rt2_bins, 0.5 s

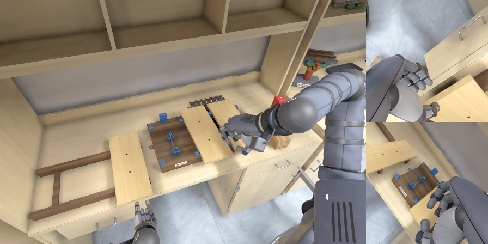R 360 -81 1135, 0 0 -100, 100 0 0, 10, tips 18 29 106, 18 65 108, 6 43 74, -10 40 66, -22 39 59. L 530 191 824, 88 -40 -25, 22 -11 97, 30, tips 15 -24 125, 21 -69 125, 4 -69 125, -12 -70 122, -27 -71 109. Base. Camera 194 279 1624, 50 -47 -72, -68 -73 1

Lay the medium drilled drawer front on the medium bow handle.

0 128 128 128 128 128 128 228 128 128 128 128 128 128 128 128 128 128 128 128 128 128 128 138 134 121 127 130 129 175 128 128 128 128 128 128 128 128 128 128 128 128 128 128 128 128 128 128
